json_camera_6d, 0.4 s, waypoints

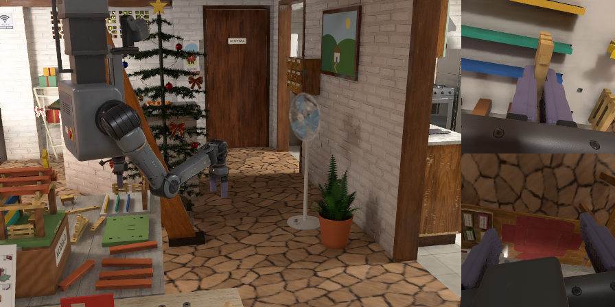R -54 174 2117, 1 97 25, 49 21 -85, 94. L -596 169 2519, 1 97 25, -16 -25 96, 11. Base. Camera 1692, -1 -97 -25
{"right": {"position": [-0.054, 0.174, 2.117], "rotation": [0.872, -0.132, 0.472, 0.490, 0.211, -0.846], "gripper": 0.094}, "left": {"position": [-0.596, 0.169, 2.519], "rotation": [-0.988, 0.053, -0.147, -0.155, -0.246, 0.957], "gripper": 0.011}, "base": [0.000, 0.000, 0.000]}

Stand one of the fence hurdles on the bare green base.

{"right": {"position": [-0.054, 0.174, 2.117], "rotation": [0.872, -0.132, 0.471, 0.489, 0.210, -0.846], "gripper": 0.094}, "left": {"position": [-0.619, 0.195, 2.433], "rotation": [-0.988, 0.054, -0.146, -0.155, -0.242, 0.958], "gripper": 0.000}, "base": [0.000, 0.000, 0.000]}
